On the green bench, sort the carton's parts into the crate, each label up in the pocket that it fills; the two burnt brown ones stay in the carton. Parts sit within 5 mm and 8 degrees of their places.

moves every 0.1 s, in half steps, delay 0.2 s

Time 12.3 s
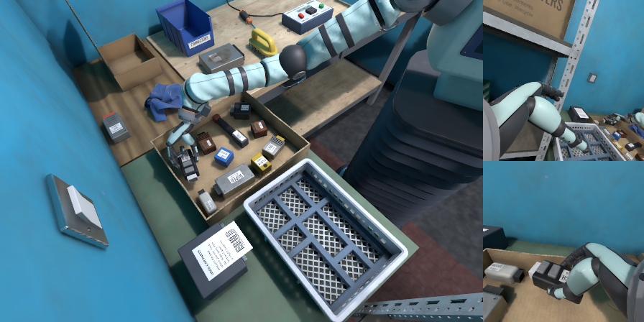C558 R454639339522577440406500465025t512512604i513563605m505537557e535609400 L601580261432537563572518567080t513510603i518411604m503411605e715593267

R579450456500492500500t502520496m500500498
R592472450498492499500e525532508
R596488447498490499500e530536501
R596494447498490499500m500501498e529532498
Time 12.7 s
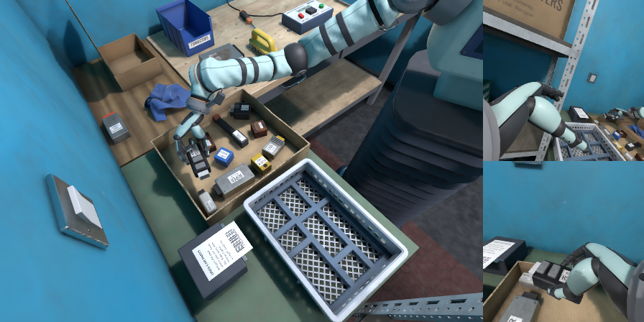C558 R465626333524577441407499462025t512512604i513563605m505537555e537611406 L601580261432537563572518567080t513510603i518411604m503411605e715593267

R598496448498490499500e527528493
R598498448499490497500
R597500445499492497500
R596500447500492500500
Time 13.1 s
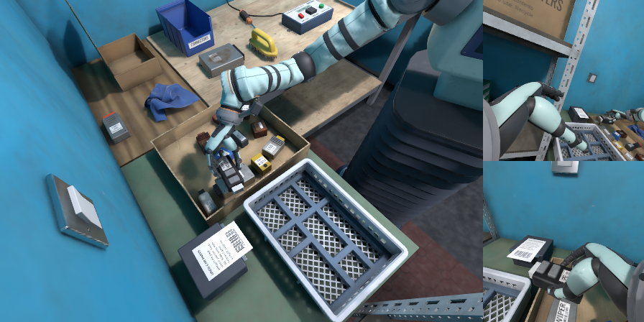C558 R486625321527577442410499456025t512512604i513563605m505537553e543619406 L601580260432537563572518567080t513510603i518411604m503411605e715593267

R596498447500490500500
R596496447498490499500e528524468
R595498449498490499500
R595500449500492500500
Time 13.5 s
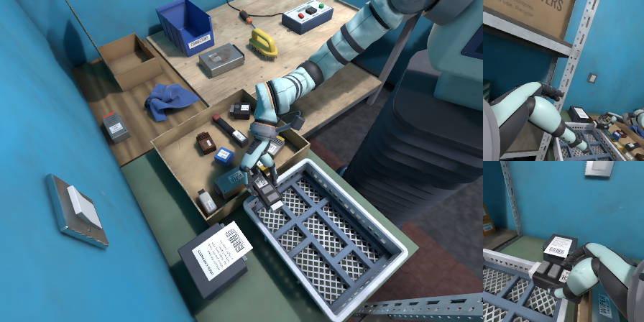C558 R510626307531577445413500450025t512512604i513563605m505538553e549624402 L601580260432537563572518567080t513510603i518411604m503411605e715593267

R593502448500492500500
R589510450498492499500
R578516458498494499500
R559518470
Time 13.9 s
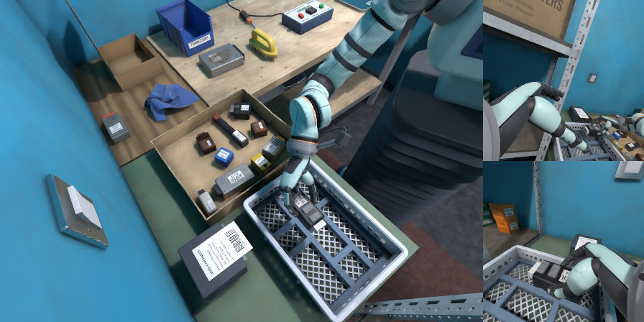C558 R530627295534577446416499445025t512512604i513563605m505538553e556629395 L601580260432537563572518567080t513510603i518411604m503411605e715593267

R538512483
R516504496
hold
hold
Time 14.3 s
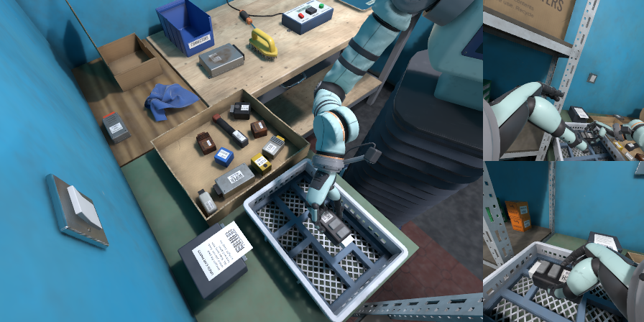C558 R542630289535577447417499444025t512512604i513563605m505538553e562632390 L601580260432537563572518567080t513510603i518411604m503411605e715593267

hold
hold
R499498502
hold
R499498502
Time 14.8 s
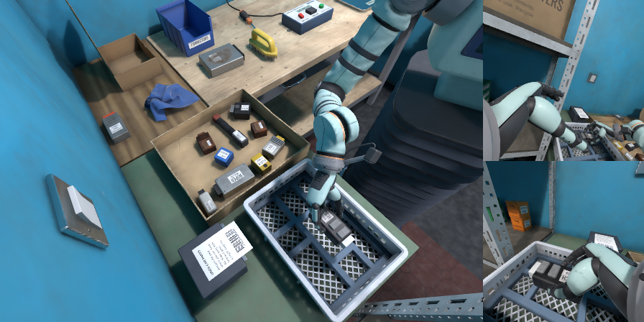C558 R542631289536577447417499444025t512512604i513563605m505538553e563632390 L601580260432537563572518567080t513510603i518411604m503411605e715593267

hold
hold
R501514503501500498500
R501532505
R501542505t503520496
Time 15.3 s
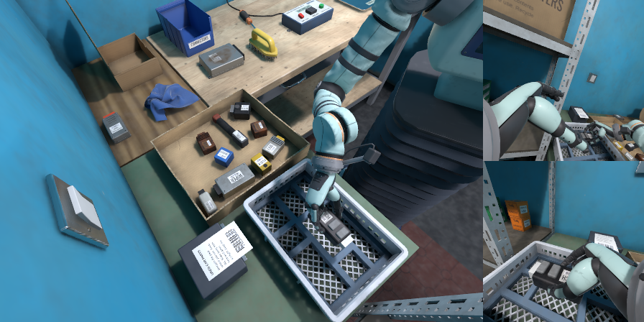C558 R541631289536577447417499444025t512512604i513563605m505538553e563632390 L601580260432537563572518567080t513510603i518411604m503411605e715593267

R500546504
R501544503
R501538503
R501526503
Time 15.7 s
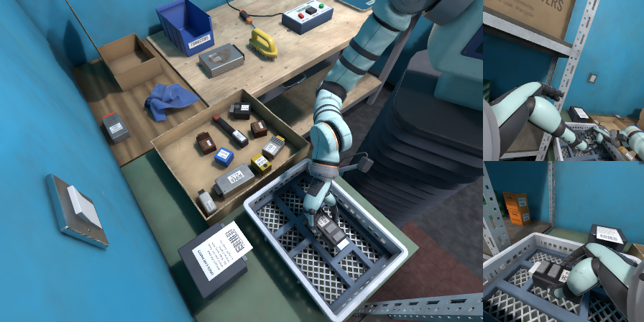C558 R542640290536577447417500444025t513512605i513563605m505538553e565634393 L601580260432537563572518567080t513510603i518411604m503411605e715593267

R501516503
R501508503
hold
hold
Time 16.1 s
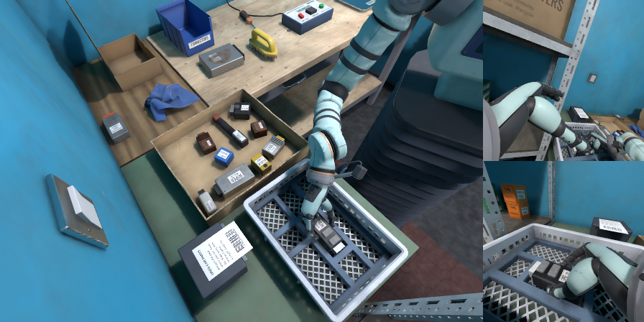C558 R542647290536577447417500444025t514512605i513563605m505538553e567635394 L601580260432537563572518567080t513510603i518411604m503411605e715593267

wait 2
Rt501515497i501485497
R502498501t500505499i500495499
Rt500499500i500501500
Rt500499500
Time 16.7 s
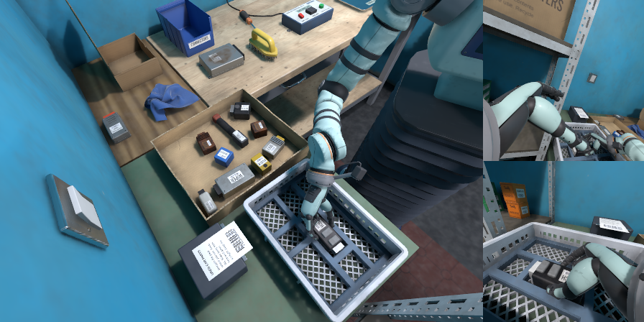C558 R542648290536577447417500444025t514512604i513563605m505538553e567635395 L601580260432537563572518567080t513510603i518411604m503411605e715593267

Rt500499500i500502500
Rt500498500i500502500
Rt500495500i500507500m500500501
Rt500489500i500512500m500499505
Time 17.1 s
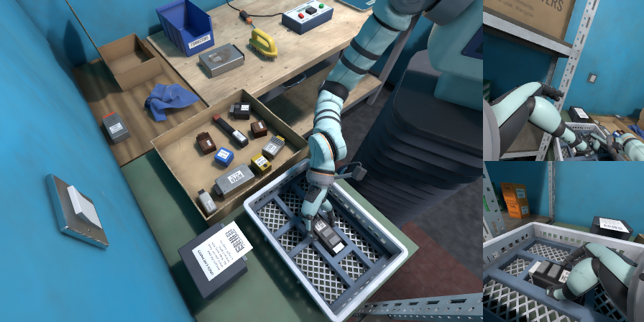C558 R542648290536577447417500444029t513510604i513565605m505538553e567635395 L601580260432537563572518567080t513510603i518411604m503411605e715593267

Ri500511500m500498506
Rt499494500m500499506
Ri500503500m500500505
Rm500501504
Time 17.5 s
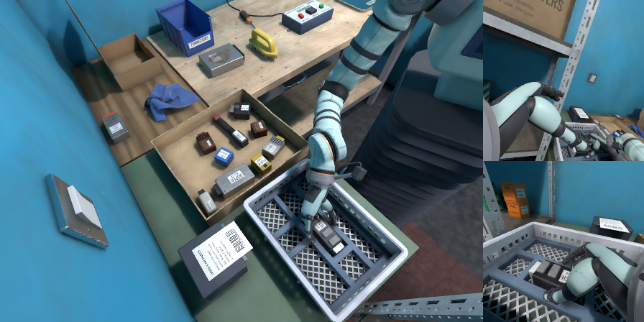C558 R542648290536577447417500444042t513502605i513576605m505537556e567635395 L601580260432537563572518567080t513510603i518411604m503411605e715593267

hold
hold
R499496502
R499494502
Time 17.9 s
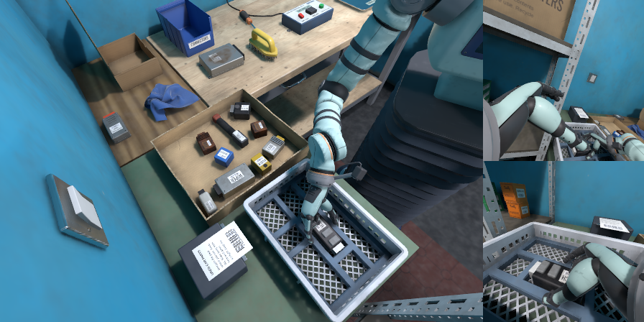C558 R542648290536577447417500444045t512500604i512579605m505537562e567635395 L601580260432537563572518567080t513510603i518411604m503411605e715593267

R501490503
R501468503
R501442503500502500500
R496426511502510501500
R490422522502516501500
